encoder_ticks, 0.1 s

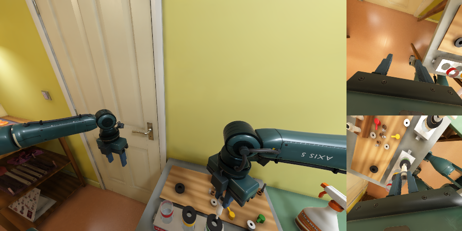R joints 100 25 -93 116 -81 88 -44, 352 -44 233, 0 0 -100, -71 -70 0, 16. L joints 104 77 -106 110 92 -86 33, 401 380 191, 1 0 -100, 0 -100 0, 61. Torso joints 330. Base. Camera 117 29 588, 86 28 -42, 31 -95 0
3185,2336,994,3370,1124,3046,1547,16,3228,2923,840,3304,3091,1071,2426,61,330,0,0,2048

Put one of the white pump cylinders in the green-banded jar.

3182,2328,994,3382,1122,3042,1568,10,3228,2922,840,3304,3091,1071,2426,61,330,0,0,2048
